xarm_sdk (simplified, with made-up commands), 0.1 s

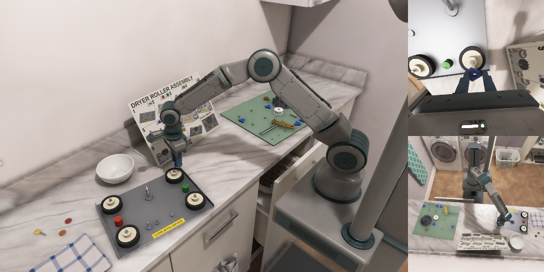R 564 308 88, 0 -1 -100, 97 -24 0, 30. Base. Camera -138 803 821, 60 -55 -59, -70 -72 -4
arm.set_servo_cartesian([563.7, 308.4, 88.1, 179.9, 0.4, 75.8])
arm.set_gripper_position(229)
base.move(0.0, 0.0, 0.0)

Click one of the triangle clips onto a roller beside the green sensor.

arm.set_servo_cartesian([564.0, 329.7, 82.1, 179.9, 0.4, 79.0])
arm.set_gripper_position(0)
